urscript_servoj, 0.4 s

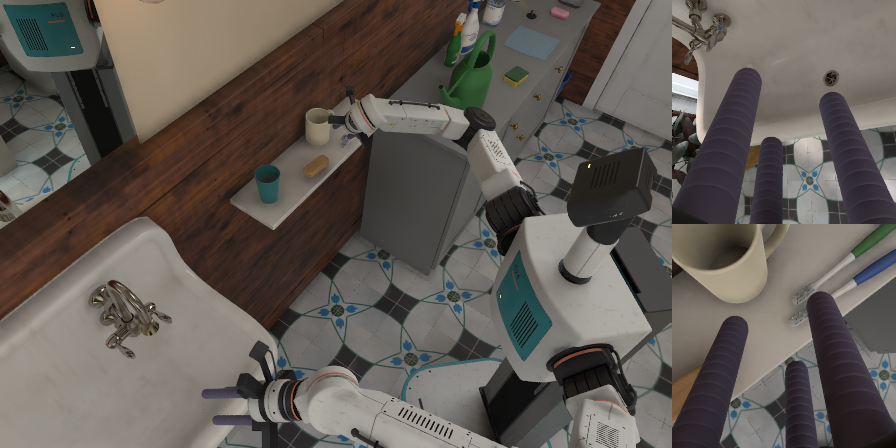R joints 138 104 64 118 -14 148 -26, 419 -691 1119, 10 -65 -76, -60 -64 47, 46. L joints 141 37 45 92 91 33 -6, 807 163 1270, 79 -29 -53, -56 -70 -45, 46. Torso joints 746. Camera 699 531 2243, -13 -60 -79, -99 16 5
servoj([2.4058, 1.8122, 1.1196, 2.0648, -0.2486, 2.5872, -0.4591]) # right
rq_move(154) # right
servoj([2.4684, 0.6467, 0.7857, 1.6071, 1.5897, 0.5787, -0.0976]) # left
rq_move(154) # left
set_torso([0.746])

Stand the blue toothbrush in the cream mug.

servoj([2.1450, 1.8238, 1.3188, 1.9295, -0.5035, 2.8401, -0.6303]) # right
